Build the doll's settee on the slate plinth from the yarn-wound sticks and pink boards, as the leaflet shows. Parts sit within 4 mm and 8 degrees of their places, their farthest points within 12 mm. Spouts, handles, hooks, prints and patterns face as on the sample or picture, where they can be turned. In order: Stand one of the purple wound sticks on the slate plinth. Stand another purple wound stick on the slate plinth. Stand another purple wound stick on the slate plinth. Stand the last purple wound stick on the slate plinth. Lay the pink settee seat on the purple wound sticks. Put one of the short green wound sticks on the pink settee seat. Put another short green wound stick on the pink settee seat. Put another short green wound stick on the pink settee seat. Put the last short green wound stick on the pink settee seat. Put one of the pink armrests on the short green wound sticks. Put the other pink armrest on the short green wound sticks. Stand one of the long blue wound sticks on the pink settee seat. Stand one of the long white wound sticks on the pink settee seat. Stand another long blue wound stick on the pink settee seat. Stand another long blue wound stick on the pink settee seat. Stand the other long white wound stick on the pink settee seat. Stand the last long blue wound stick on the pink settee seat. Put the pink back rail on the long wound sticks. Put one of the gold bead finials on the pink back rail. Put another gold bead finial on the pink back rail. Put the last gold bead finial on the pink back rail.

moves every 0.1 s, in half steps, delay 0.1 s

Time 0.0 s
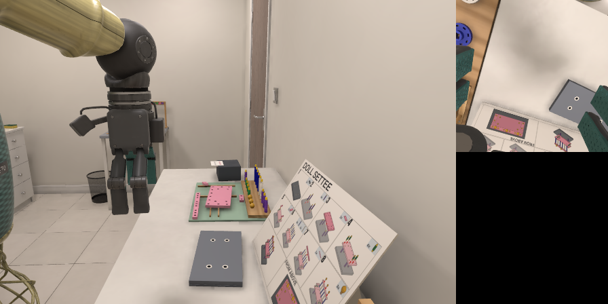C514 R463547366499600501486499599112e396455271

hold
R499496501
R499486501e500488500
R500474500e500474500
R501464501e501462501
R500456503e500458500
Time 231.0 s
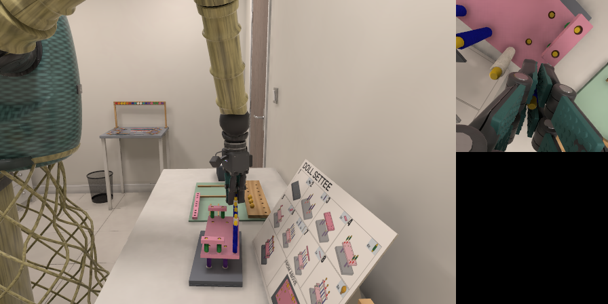C514 R506586457501600500453500588004e480431391

R499502501501558499500
R499502501503596497500e501482525
R497500500503604497500
R497500500504604498500
R497502500503604500500e501480538
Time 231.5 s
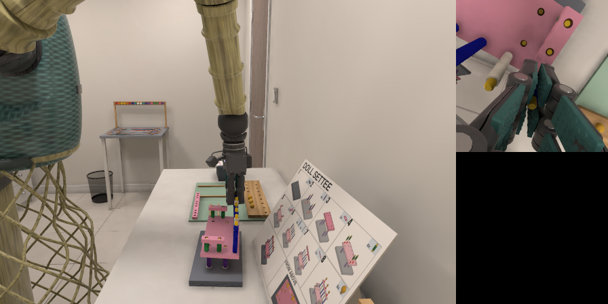C514 R506587457503600500491500600003e480428395

R499502501503604500500e501482538
R499502501504602498500e501480544
R497500500501548499500
R497500500497464497500e501504496
R497502500496410499500
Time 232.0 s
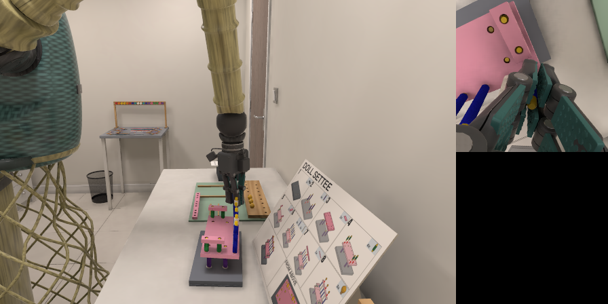C514 R505587457504600500566497575003e480423405

R499502499496394499500e500516473
R500502500493394499500e500516476
R499502501493394499500
R499502501494396500500e500512482
R500502500494398500500e502514480
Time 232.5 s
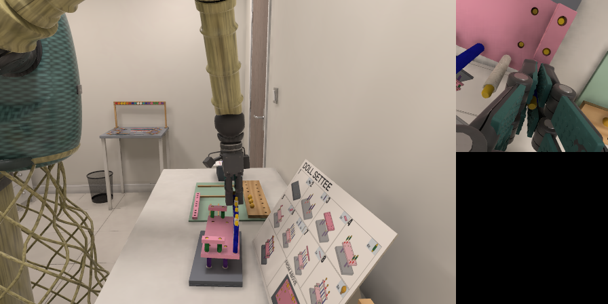C514 R505587457506600500481501598003e480426399

R500502500496436502500
R501502501500516500500
R501502501504578498500e501496514
R499502501506600500500
R500500500506604500500
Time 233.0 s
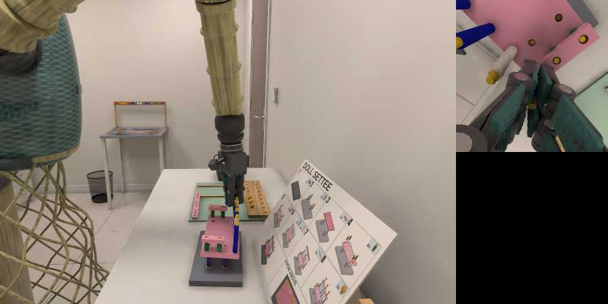C514 R505588457506600500461502592003e481427398

R500502500506604500500e501490523
R500502500506602500500
R500500500506602500500e500486524
R499500501506590500500
R499500501501520501500e501500501
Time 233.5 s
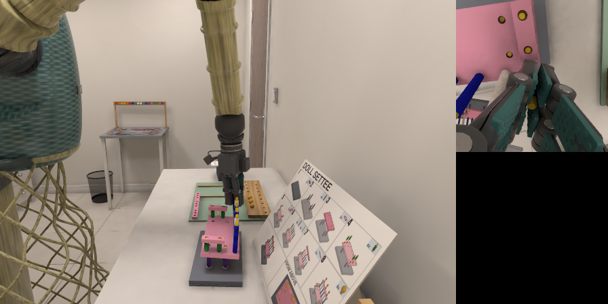C514 R505588457505600500553497585003e480424404

R499500501497442500500e500510479
R500500500494404500500e500516470
R500500500494396500500
R500500500496402502500e500514470
R501500501494408503500e501520469
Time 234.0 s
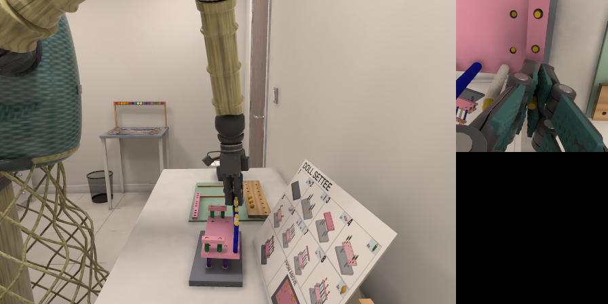C514 R505588457505600500515499599003e481426401

R503500500496408504500
R503502500497406503500e500522467
R503502500499426504500
R503500500499498504500
R501500501502570504500e502494513
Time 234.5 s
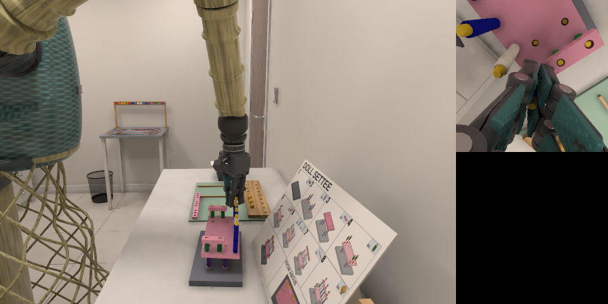C514 R506588457502600500438501579003e481431392

R500500503500602503500e503486524
R499500501500598500500
R500500500500558500500
R500500500500520500500
hold
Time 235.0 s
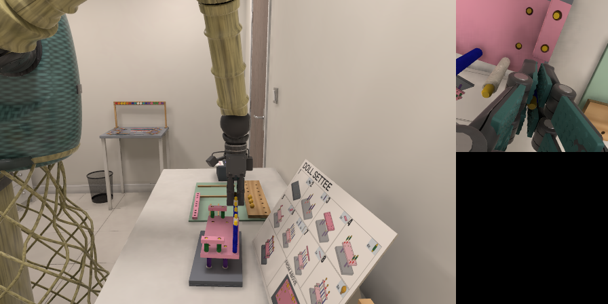C514 R506588457500600500502500600003e481427398

hold
R497500500500540497500e498488520
R496500502500582497500
R496500502501598496500
R499498501501598496500e497462584
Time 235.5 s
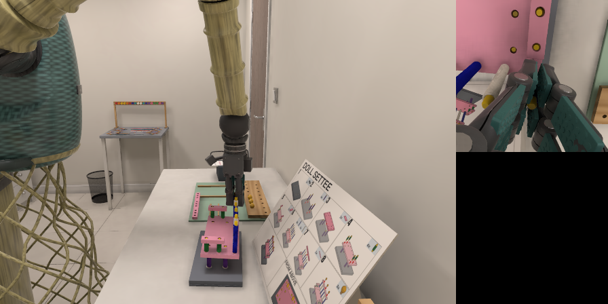C514 R506588457501600501532499595003e481425403

R497498500500540494500e497478551
R497500500497458494500
R497500500496406496500e501510472
R499500499494392500500
R500500500494396503500e502522448
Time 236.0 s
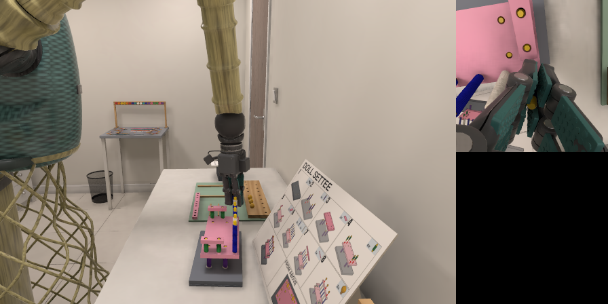C514 R505588457506600500537498593003e480421412

R501500501494402503500e502526448
R501500501496406504500
R501500501497406503500e502528453
R503500500499426504500
R503500500500498506500
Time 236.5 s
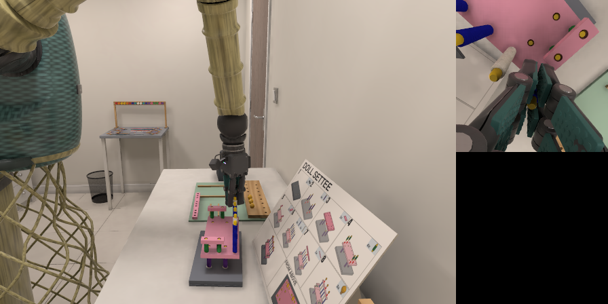C514 R505588457503600500448501586003e481427398

R501500501502570504500e501494514
R500500503500602503500
R500500503500598500500e501478544
R500498500499560499500
R500498500500520500500
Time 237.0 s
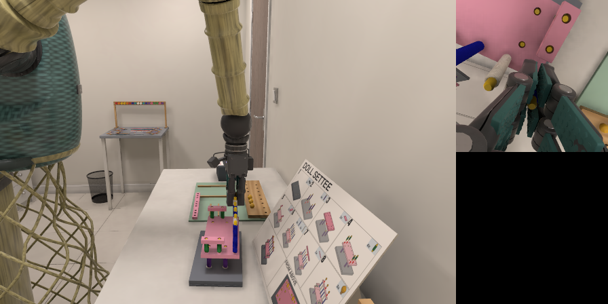C514 R506588457500600500494500600003e481426402

hold
hold
R500500500500500500514
hold
hold
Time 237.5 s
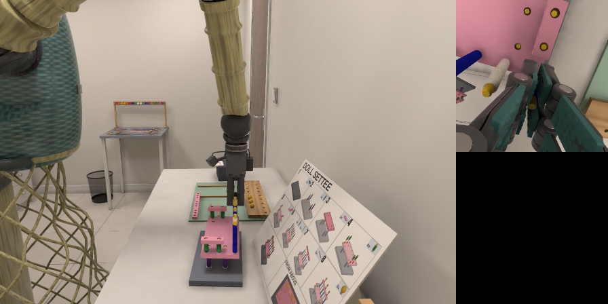C514 R506588457499600501503499600006e481425403

hold
hold
R499498501
hold
hold
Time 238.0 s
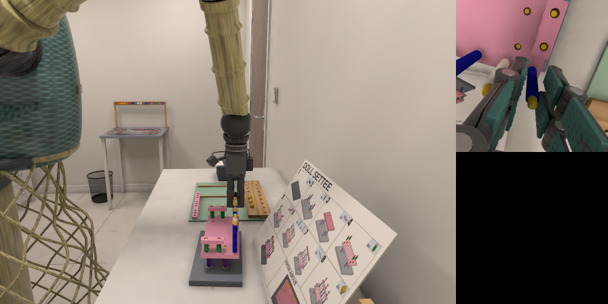C514 R506588457499600501503499600020e481425403

hold
R500484500
R500464500
R499440501e475464474
R495428506500498500500e469458469
R490440518500486500500e475466480
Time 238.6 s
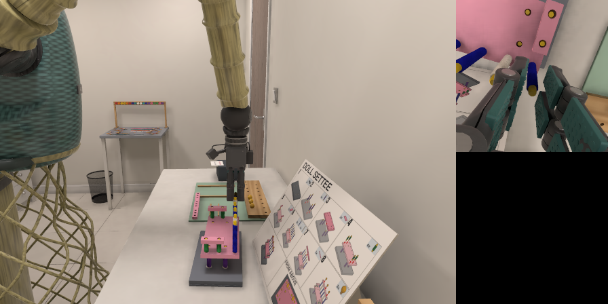C514 R506581457500600501503499600020e478420400

R480462531499474499500e489480498
R475484542499468499500e501492517
R473500548500464500509
R471512550500464500500
R471518547500464500500
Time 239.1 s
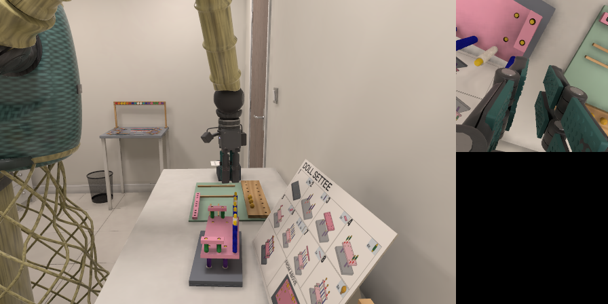C514 R501572465500600500480500598023e475415401

R471520547500464500500e516514539
R471522547501464499500e516518536
R473524545501464499500
R471524544500464500500
R473524545500462500500
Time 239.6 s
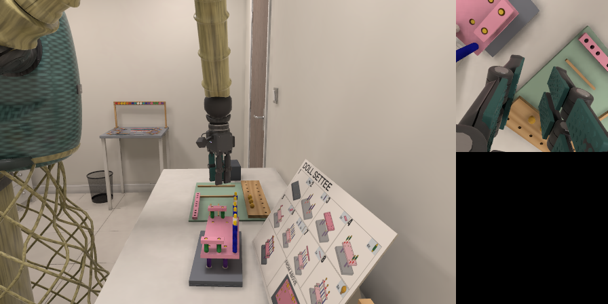C514 R493577477501600501449500586029e479418413

R474522547501462499500
R473524545503464500500e513522539
R471524544501464499500e513524539
R472524542501464499500
R473524545500464500500
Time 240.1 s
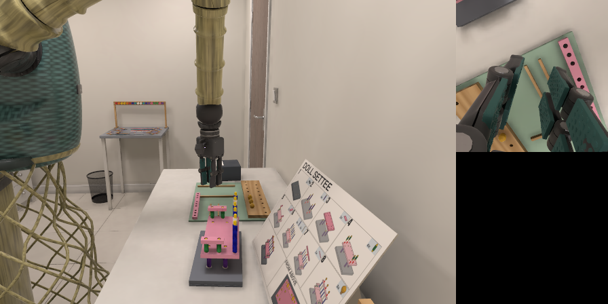C514 R485584489502600502423500563029e483424425

R473524545500464500500
R471524547503464500500
R473522545503464500500e508524542
R474522544500464500500e508528542
R471526544500464500500
